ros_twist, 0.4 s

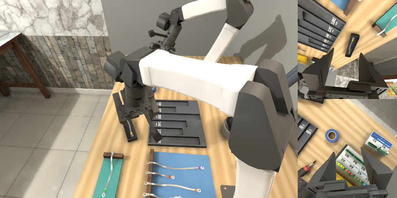R 339 -337 923, 43 28 -86, 73 -67 15, 75. L 364 64 926, 13 -31 -94, 91 40 0, 75. Camera 288 394 1367, 8 -71 -70, -100 -9 -3

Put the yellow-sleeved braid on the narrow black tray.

right_twist: {linear: {x: 0.000, y: 0.000, z: 0.000}, angular: {x: 0.00, y: 0.00, z: 0.00}}
right_gripper: {position: 0.075}
left_twist: {linear: {x: -0.009, y: 0.007, z: -0.002}, angular: {x: 0.02, y: 0.03, z: 0.00}}
left_gripper: {position: 0.075}
